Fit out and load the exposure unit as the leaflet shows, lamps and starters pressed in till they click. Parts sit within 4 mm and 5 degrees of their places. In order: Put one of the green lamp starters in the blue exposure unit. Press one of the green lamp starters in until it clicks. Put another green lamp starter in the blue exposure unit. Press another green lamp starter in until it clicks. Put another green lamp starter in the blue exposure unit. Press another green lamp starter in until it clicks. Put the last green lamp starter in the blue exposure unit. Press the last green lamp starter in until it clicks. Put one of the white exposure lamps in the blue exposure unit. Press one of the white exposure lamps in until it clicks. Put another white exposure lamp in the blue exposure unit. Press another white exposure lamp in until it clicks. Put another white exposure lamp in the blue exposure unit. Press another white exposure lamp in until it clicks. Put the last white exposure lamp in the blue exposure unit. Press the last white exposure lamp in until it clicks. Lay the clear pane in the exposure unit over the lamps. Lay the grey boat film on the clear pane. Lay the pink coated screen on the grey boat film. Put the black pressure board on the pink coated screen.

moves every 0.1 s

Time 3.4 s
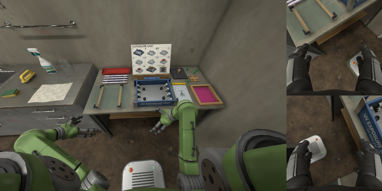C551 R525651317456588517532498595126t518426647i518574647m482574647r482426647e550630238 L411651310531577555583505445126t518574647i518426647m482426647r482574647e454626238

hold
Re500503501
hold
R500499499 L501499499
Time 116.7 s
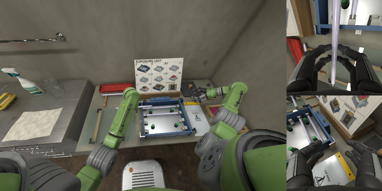C551 R605650372431564533543500590062t518461646i518539647m482539647r482461647e595602295 L487660349497595531508531405010t519514646i518488645m482487645r482514646e460620260

L552503482498500499500
L552503482
L551503482498501499500
L551503482e521497507
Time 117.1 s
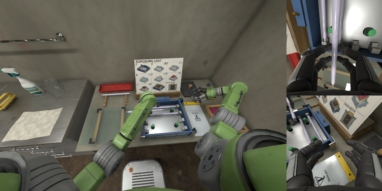C551 R605650372431564533543500590062t518461646i518539647m482539647r482461647e595602295 L509662342497596529508529405010t519514646i518488645m482487645r482514646e467618262

L551503482499500499500e523497507
L550505482499500499500e525495507
Re501498501 L550506483499500499500e526494507
L546515484498500499500i500516494
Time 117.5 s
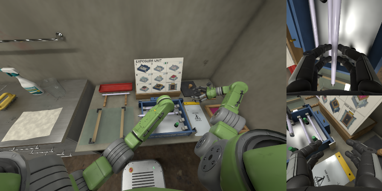C551 R605650372431564533543500590062t518461646i518539647m482539647r482461647e595602295 L531663335497596527508528404010t519514646i518488645m482487645r482514646e478615264

L540522486
L527524490
L515521493
L505513497500501499500
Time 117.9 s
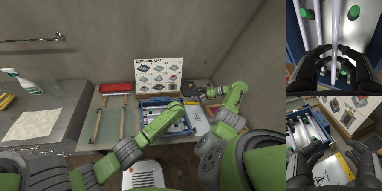C551 R604650372431564533543500590062t518461646i518539647m482539647r482461647e595601295 L544673330497597526508526404010t519514646i518488646m482487645r482514646e485616266

hold
L499499500
hold
hold
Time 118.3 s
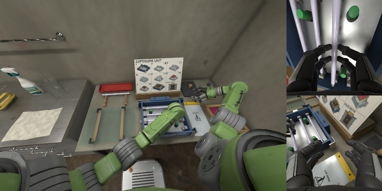C551 R605650372431564533543500590062t518461646i518539647m482539647r482461647e595601295 L544674330498597526508526404010t519514646i518488646m482487645r482514646e485616266

L499502499500500499500t500488494i500517492m500518492r500480491
L499504499
L498508499t500487494i500518491r500480490
L498511499500499499500t500486493i500520490m500521490r500478489
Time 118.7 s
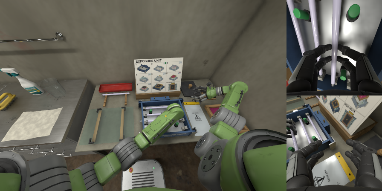C551 R605650372431564533543500590062t518461646i518539647m482539647r482461647e595601295 L544677330498597526508526404010t519514645i518488646m482487645r482513646e485617266

L499513499t500484493i500522489m500523489r500476488
L500511499t500484492m500524488r500475487
L500508499t500483492i500523488
L499504499t500487495i500518492m500519492r500480491
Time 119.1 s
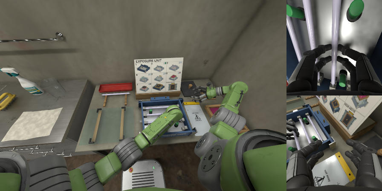C551 R605650372431564533543500590062t518461646i518539647m482539647r482461647e595601295 L544681330499597525509525404010t519514645i518488646m482487645r482513646e485618266

Lt500496499i500506498m500507498r500493498
Lt500501500i500499500m500499500r500501500
Lt500501500i500499500m500499500r500501500
Lt500501500i500499500m500499500r500501500
hold
Lt500500499
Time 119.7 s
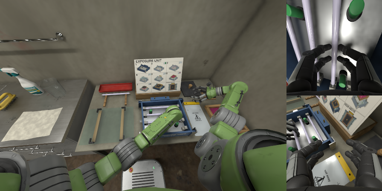C551 R605650372431564533543500590062t518461646i518539647m482539647r482461647e595601295 L544682330499597525509525404015t519516646i518485646m482485646r482516646e485618266

L499497498500501500500t500500499i500500499r500500499
L499493497500501501500t500499500i500502500m500498500r500498500
L499490496t500498501i500504500r500496500
L499489496i500500501m500499501r500497501
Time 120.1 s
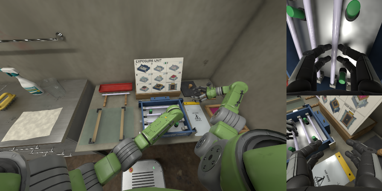C551 R605650372431564533543500590062t518461646i518539647m482539647r482461647e595601295 L544679329498597526508526404014t519516646i518486647m482483646r482514646e485618265

L499491497t500502500i500498500m500499500r500496500
L499494498t500493497i500512495m500510496r500490496
L499498499t500476488i500535480m500533482r500467481
Lt500464477i500549461m500549463r500453461
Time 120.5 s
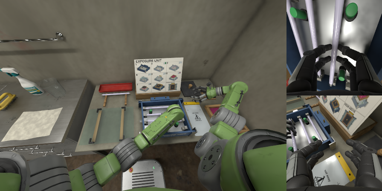C551 R605650372431564533543500590062t518461646i518539647m482539647r482461647e595601295 L544677329498597525508525404009t519514646i518488646m482486645r482512646e484617265

L499502500t500461472i500551455m500550458r500450454
L499503500
L498506499t499463473m500549459
L497508499r500451456
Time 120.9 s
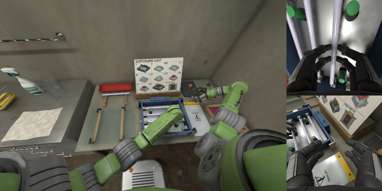C551 R605650372431564533543500590062t518461646i518539647m482539647r482461647e595601295 L544679329498597525508525404008t518512645i518488645m482486645r482511645e484618265

L497509499
L497508499
L497507499
L497506498t500464475
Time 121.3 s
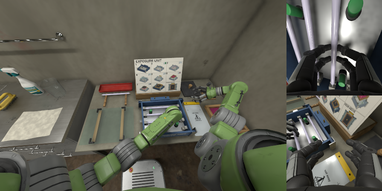C551 R604650372431564533543500590062t518461646i518539647m482539647r482461647e595601295 L544682330499597526509526404008t518512644i518488645m482487645r482511645e484619265

hold
L497501497
L499493497
L501485497t500472483i500543469m500541472r500459470
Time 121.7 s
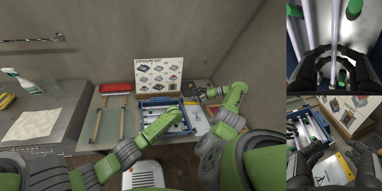C551 R604650372431564533543500590062t518461646i518539647m482539647r482461647e595601294 L544680329498597525509525404008t519512644i518488645m482487645r482511645e484618265

L501485497t500490496i500517493m500516494r500483493
Lt500500499i500500501m500501500r500500501
Lt500501500i500499500m500499500r500501500
L499500500t500501499i500499499m500499499r500501499
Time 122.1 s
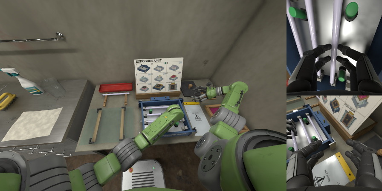C551 R605650372431564533543500590062t518461646i518539647m482539647r482461647e595601295 L544678329498597525508526404013t519515645i518486646m482484646r482513646e485617265

L499502500i500499499
L499504500
L499505500
L499506501t500499500
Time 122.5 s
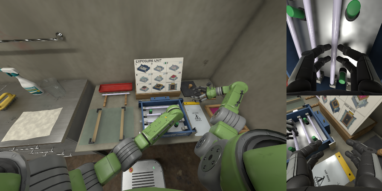C551 R604650372431564533543500590062t518461646i518539647m482539647r482461647e595601295 L544680330498597525508525404015t519515644i518484646m482483645r482514645e485618265

L499505501
L499503500t499502502i500499501m500500501r500503501
Lt500500502m500502501
L499501499
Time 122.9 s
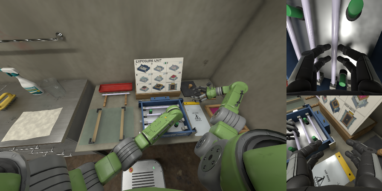C551 R605650372431564533543500590062t518461646i518539647m482539647r482461647e595601295 L544681330498597525508525404016t519516646i518483647m482484646r482516646e485618266

Lt500494498i500512496m500510497r500488496
Lt500478489i500534481m500531483r500466482
L499498499t500469481i500545469m500543470r500455470
L499496499t500474485i500538476m500536477r500462476
